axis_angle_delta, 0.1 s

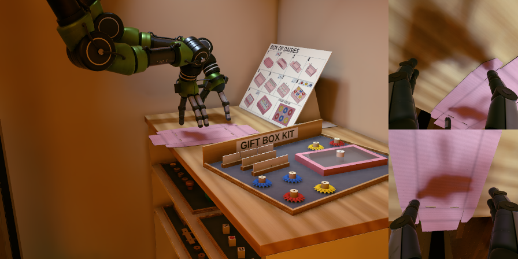R 542 -11 54, 4 -18 -98, 23 -96 18, 126, tips 0 -75 145, 12 74 147, -12 74 147. L 670 145 39, -4 8 -100, 50 -86 -9, 126, tips 0 75 145, 12 -74 147, -12 -74 147. Base. Camera 174 -1280 413, 27 92 -28, 96 -29 -3

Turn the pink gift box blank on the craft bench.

right position: 2.5 -2.9 0.1; rotation: 0.08 0.00 -1.00 13.0; thumb: 0.0 0.0 0.0
left position: 0.0 0.1 -0.5; rotation: -0.04 0.15 0.99 0.5; thumb: 0.0 -0.1 0.0
base: 0.0 0.0 0.0
